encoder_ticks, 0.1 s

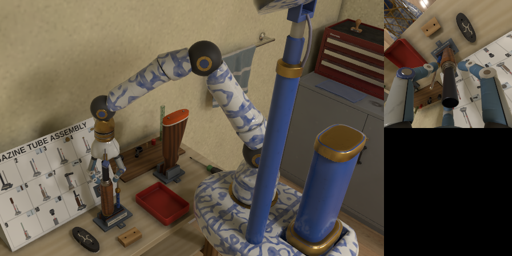R joints -33 30 12 98 -7 52 23, 412 320 205, 0 1 -100, 90 43 0, 46, tips 0 -30 146, 28 15 147, -27 16 146. Torso joints 569. Base. Camera -488 926 1095, 56 -62 -54, -71 -70 7
1675,2386,2188,3168,1965,2643,2305,46,0,-30,146,28,15,147,-27,16,146,569,0,0,2048

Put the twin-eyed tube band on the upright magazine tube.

1679,2354,2194,3141,1975,2702,2298,45,0,-30,146,27,15,147,-27,16,147,569,0,0,2048
